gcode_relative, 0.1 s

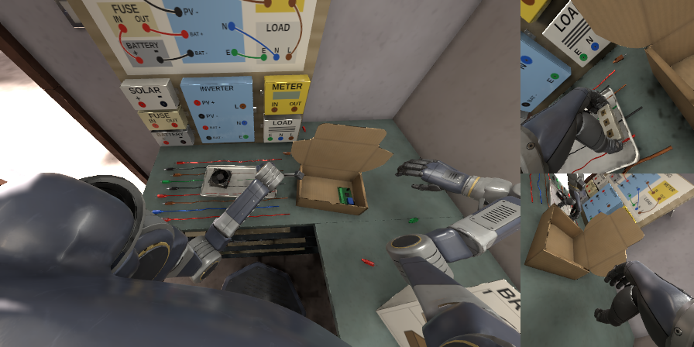R 586 -346 150, 42 24 -87, 25 90 37, 56, tips 15 12 124, 21 82 125, 4 82 126, -12 83 121, -27 85 109. L 489 127 23, 0 0 -100, -93 -37 0, 73, tips 16 -2 125, 21 -90 126, 4 -90 125, -13 -87 121, -28 -88 110. Base. Head 20 55. Camera 101 24 664, 53 20 -82, 35 -94 0

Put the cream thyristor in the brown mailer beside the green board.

T1 G91 G1 X0.0 Y0.0 Z0.0 A0.0 B0.0 C0.0 S55.6
T2 G91 G1 X-0.2 Y0.0 Z1.0 A0.0 B0.0 C0.0 S57.0
T2 M100 (index) -0.2 1.1 0.0
T2 M100 (middle) 0.0 1.1 0.2
